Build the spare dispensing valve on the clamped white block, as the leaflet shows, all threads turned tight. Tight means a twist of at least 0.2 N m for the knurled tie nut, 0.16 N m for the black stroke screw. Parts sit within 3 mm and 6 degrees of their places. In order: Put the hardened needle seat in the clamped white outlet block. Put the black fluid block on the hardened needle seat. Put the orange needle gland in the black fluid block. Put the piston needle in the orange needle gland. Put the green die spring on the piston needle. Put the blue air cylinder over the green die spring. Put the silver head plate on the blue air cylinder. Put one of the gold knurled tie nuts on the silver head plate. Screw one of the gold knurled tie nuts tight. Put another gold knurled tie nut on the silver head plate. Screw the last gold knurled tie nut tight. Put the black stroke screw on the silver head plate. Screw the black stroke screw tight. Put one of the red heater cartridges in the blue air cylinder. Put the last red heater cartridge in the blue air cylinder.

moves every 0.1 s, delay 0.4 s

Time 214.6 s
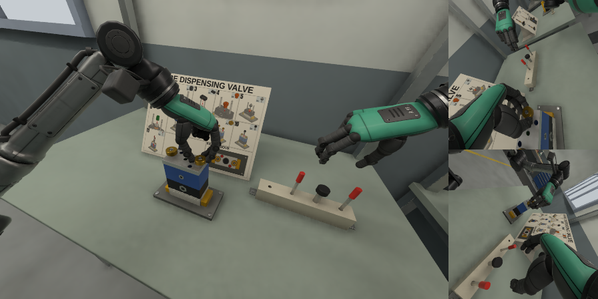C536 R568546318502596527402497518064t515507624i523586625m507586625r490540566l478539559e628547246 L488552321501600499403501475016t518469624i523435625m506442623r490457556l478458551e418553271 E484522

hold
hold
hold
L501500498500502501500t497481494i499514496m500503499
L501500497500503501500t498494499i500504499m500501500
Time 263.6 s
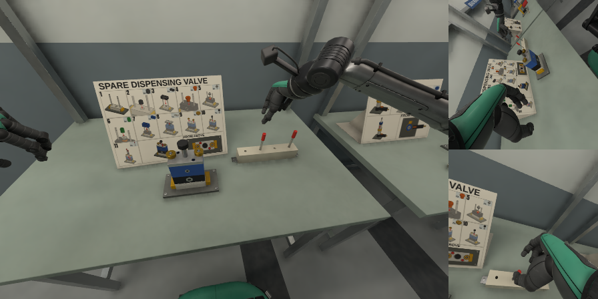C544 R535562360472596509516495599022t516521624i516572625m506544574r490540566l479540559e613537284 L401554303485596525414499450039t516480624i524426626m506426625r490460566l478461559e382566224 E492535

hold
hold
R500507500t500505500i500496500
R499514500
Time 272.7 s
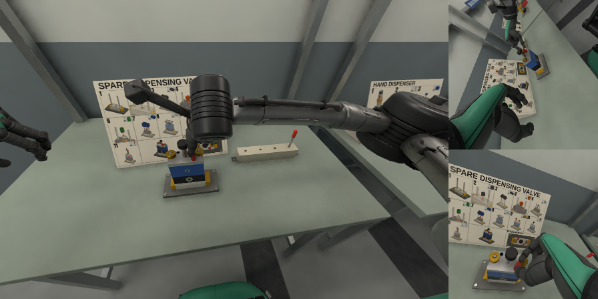C544 R483565326469595507514497599006t516531624i517560626m506545563r490543556l478542551e577535308 L401554303485596524414499450039t516480624i524426626m506426625r490460566l478461559e382566224 E492535

R549501522507503493500m500500505r500498504l500500503
R549499523506503493500m500500505l500500502
R549500522504502493500
R550501523501502494500r500501502
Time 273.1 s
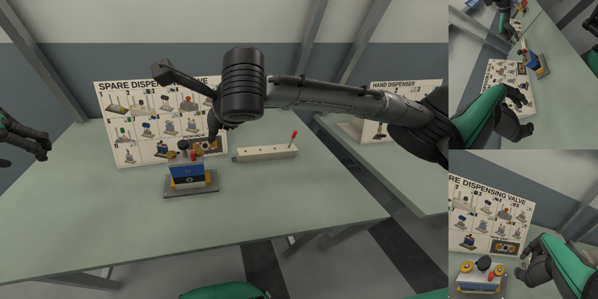C544 R497559333476596516516488598010t516529624i516564626m506544568r490541560l478540555e589531304 L401554303485596525414499450039t516480624i524426626m506426625r490460566l478461559e382566224 E492535

R550501523499502495500l501500501e527498472
R550501524497501495500
R549500524495501495500l500499501
R550500524493501496500
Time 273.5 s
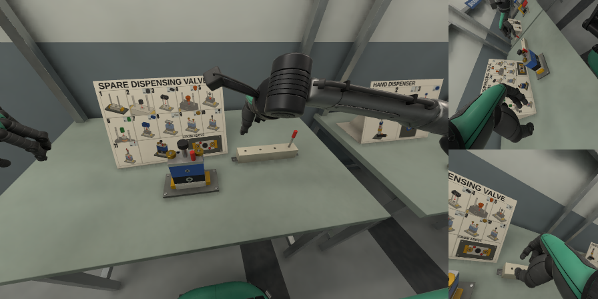C544 R518559343486596524518478596010t515529624i516564626m507543574r490539564l478540558e604531294 L401554303485596525414499450039t516480624i524426626m506426625r490460566l478461559e382566224 E492535

R550500524491501497500
R550501525490501497500
R548503524490502497500l501500500
R541511520492501497500
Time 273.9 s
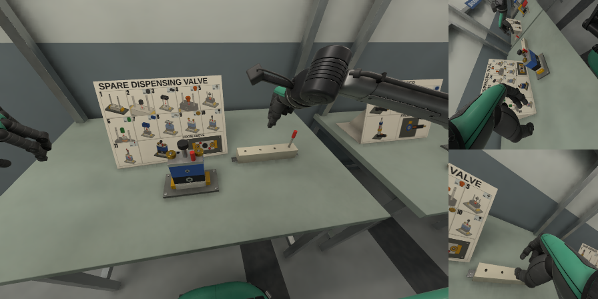C544 R539560353494598520518481597010t515529624i516564626m507543574r490540566l479540559e614531283 L401554303485596525414499450039t516480624i524426626m506426625r490460566l478461559e382566224 E492535

R531519515494501498500
R518521509
R507518504499500499500
R501510500500500499500
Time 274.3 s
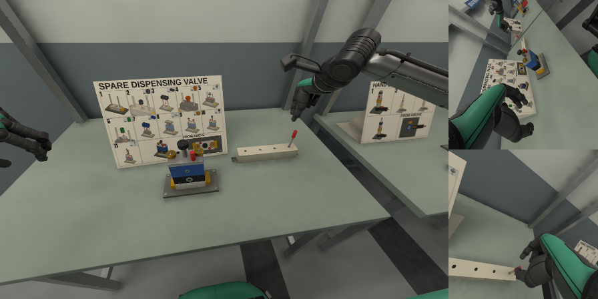C544 R560560363498600506519494598010t515529624i516564626m507543574r490540566l478539560e617532278 L401554303485596525414499450039t516480624i524426626m506426625r490460566l478461559e382566224 E492535

hold
R499500499e500496500
hold
hold
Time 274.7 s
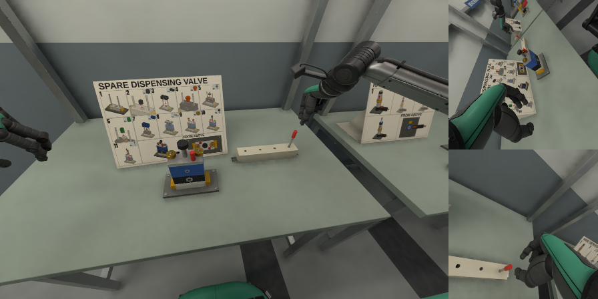C544 R569568367500600500520500598010t515529624i516564626m507543574r490540566l479539560e618533277 L401554303485596525414499450039t516480624i524426626m506426625r490460566l478461559e382566224 E492535

hold
R500507500t500498500i500502500
R500515500
R500520500
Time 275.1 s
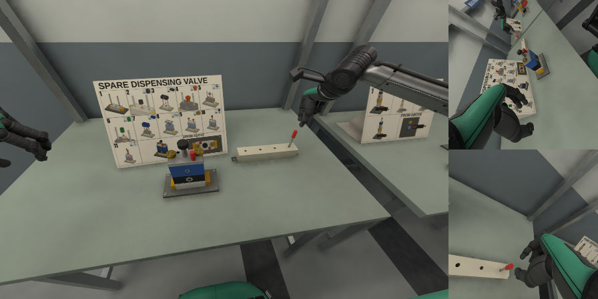C544 R569569367500600501520499598010t515529624i516564626m507543574r490540566l479539560e618532277 L401554303485596524414499450039t516480624i524426626m506426625r490460566l478461559e382566224 E492535

R500520501t500499500i499501500
R500518501
R500514500
R500508500
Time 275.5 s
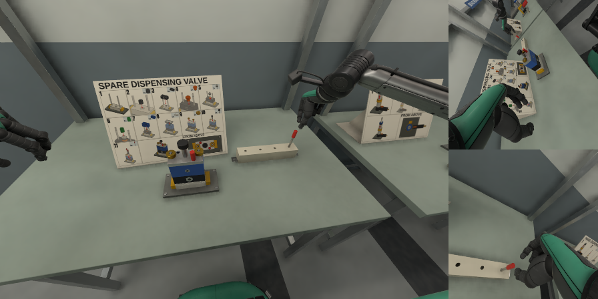C544 R569572367500600500520499598012t515528624i516566626m507544574r490540566l479539560e618533277 L401554303485596525414499450039t516480624i524426626m506426625r490460566l478461559e382566224 E492535

hold
hold
hold
Rt500505500i501494500
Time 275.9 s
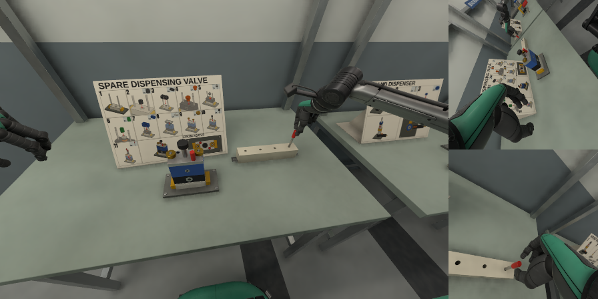C544 R569579367500600501520499598013t515527624i515566626m507544574r490540566l479539560e618535277 L401554303485596524414499450039t516480624i524426626m506426625r490460566l478461559e382566224 E492535

hold
Rt500505500i501494500
Rt500504500i500494500
Rt500504500i500494500
Rt500504500i501493500
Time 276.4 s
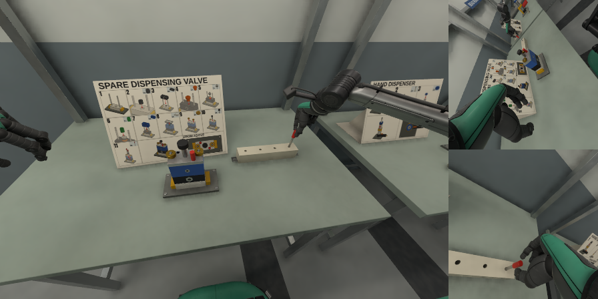C544 R569580367500600501520499598009t515529624i515563626m507544574r490540566l479539560e618535277 L401554303485596525414499450039t516480624i524426626m506426625r490460566l478461559e382566224 E492535

Rt500505498i501494497
Rt501511496i502488495m500500497r500500497l500500498
Rt502517494i503485493
Rm500500497r500500497l501500497
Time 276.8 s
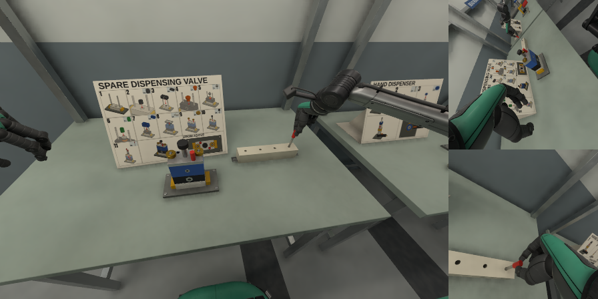C544 R569580367500600501520499598003t515533625i516558626m507544574r490540566l479539560e618535277 L401554303485596525414499450039t516480624i524426626m506426625r490460566l478461559e382566224 E492535

Ri502484494m500500497r500500497
Rm500500497r500500497l501501497
Rm500500497r500500497
Rt501514496i502487495m500500497r500500497l500500498
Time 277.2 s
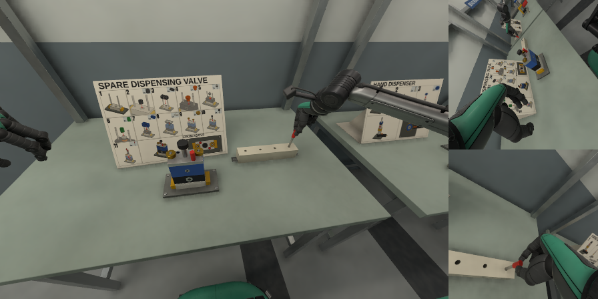C544 R569580367500600501520499598001t515534624i517556626m507544571r490540563l479539558e618535277 L401554303485596524414499450039t516480624i524426626m506426625r490460566l478461559e382566224 E492535

Rt501509497i502492497m500500497r500501497l500500498
R500494499t501507498i501493498m500500497
R500483499m500501498l500501499
R500469500r499502499
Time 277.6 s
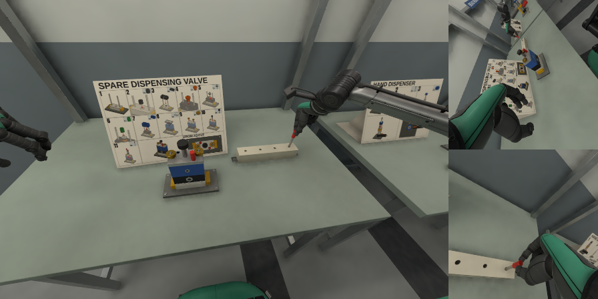C544 R569580367500600501520499598001t515534624i516556626m507544568r490540560l479540554e618535277 L401554303485596525414499450039t516480624i524426626m506426625r490460566l478461559e382566224 E492535

R499456500l500501499
R491451497
R478454492500499500500e491487513
R465462488t501508498i502491497e488485516
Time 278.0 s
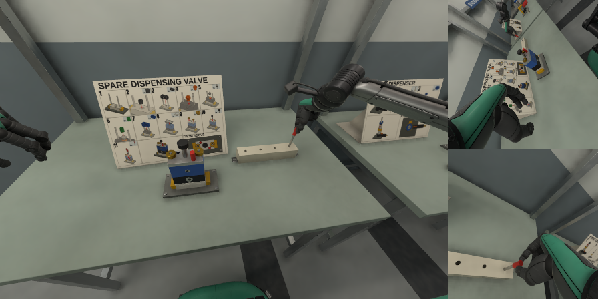C544 R569576367500600501520499598002t515534624i516557626m507544564r491541557l479540552e618535277 L401554303485596524414499450039t516480624i524426626m506426625r490460566l478461559e382566224 E492535

R456469485500499500500e484488520
R452472484t501509498m500500499e480488523
R451476484t501511497i501489496r500501499
R451475484500499500500t501512496i501488495l500501499
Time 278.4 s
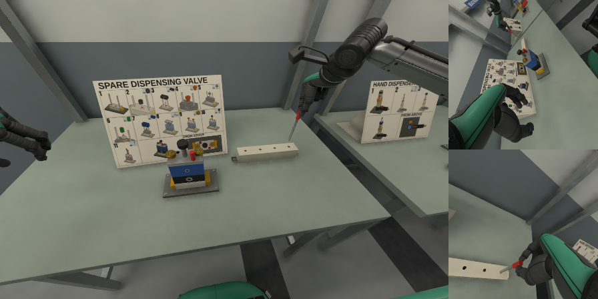C544 R563557365500600501519499598002t515534624i516557626m507545564r490542557l478541552e616530280 L401554303485596524414499450039t516480624i524426626m506426625r490460566l478461559e381566224 E492535

R451475484t502514496i502486495
R451475483t502515495i503485494
R451475483500499500500t502516495i503484494e466480521
R450477483t502514495i502485494
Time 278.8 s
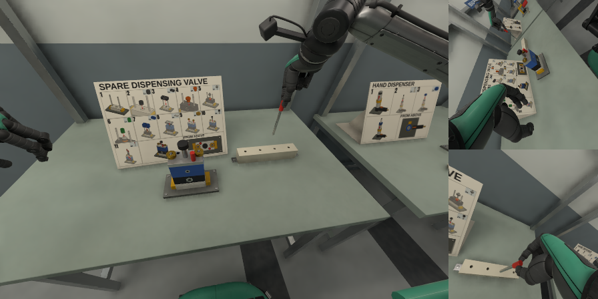C544 R543546358500600501519499598002t515534624i516557626m507545563r490543556l478541552e609526289 L401555304485596525414499450039t516480624i524426626m506426625r490460566l478461559e382566224 E492535

R450479483499499501500t502515495i502484494e463476515 Le500501500
R449481483499499501500t502513496i502486495e464468508
R449484482t502514495i503485494e463464503
R448486481500499500500t502515495i503484494e460465500
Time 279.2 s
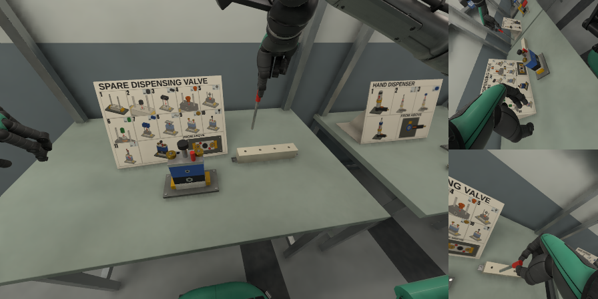C544 R523536351500600501517499598001t515535624i517557626m507545563r490543556l478542551e596519298 L401554303485596524414499450039t516480624i524426626m506426625r490460566l478461559e382566224 E492535

R447489482e458474500
R446490482500498501500e454480500
R446493482e454480496
R451500483e458485495
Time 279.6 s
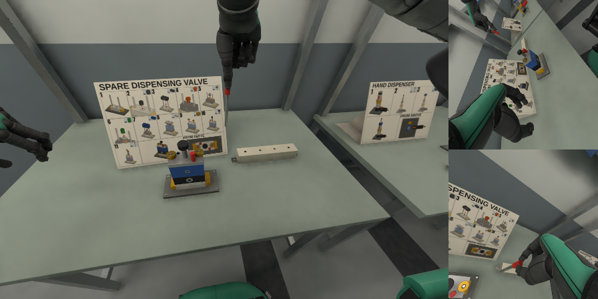C544 R501529344499600500516500599001t515535624i517557626m507545563r490543556l478542551e580507302 L401555304485596525414499450039t516480624i524426626m506426625r490460566l478461559e382566224 E492535

R459513486e466496498
R472528490e478507503
R487537496t503514495i502486494
R498536499t502509497i501490496m500500499
